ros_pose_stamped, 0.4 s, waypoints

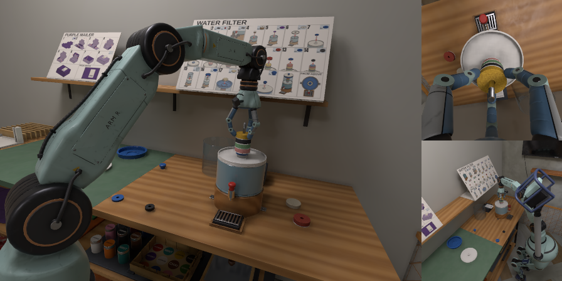R 489 -243 284, -2 0 -100, 67 75 -2, 49, tips 0 -32 146, 28 17 146, -29 17 146. Base. Camera -274 -387 484, 90 32 -29, 34 -94 5
pose: {position: {x: 0.4894, y: -0.2432, z: 0.2838}, orientation: {x: -0.356, y: -0.934, z: 0.005, w: 0.010}}
gripper: {position: 0.0491}
thumb: {thumb_x: 0.0000, thumb_y: -0.0319, thumb_z: 0.1459}
index: {index_x: 0.0281, index_y: 0.0165, index_z: 0.1458}
middle: {middle_x: -0.0287, middle_y: 0.0165, middle_z: 0.1457}
base: {forward: 0.0000, left: 0.0000, turn_left: 0.000}

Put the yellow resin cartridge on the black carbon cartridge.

gripper: {position: 0.0589}
thumb: {thumb_x: 0.0000, thumb_y: -0.0380, thumb_z: 0.1462}
index: {index_x: 0.0331, index_y: 0.0189, index_z: 0.1462}
middle: {middle_x: -0.0336, middle_y: 0.0191, middle_z: 0.1460}
base: {forward: -0.0001, left: 0.0000, turn_left: 0.000}
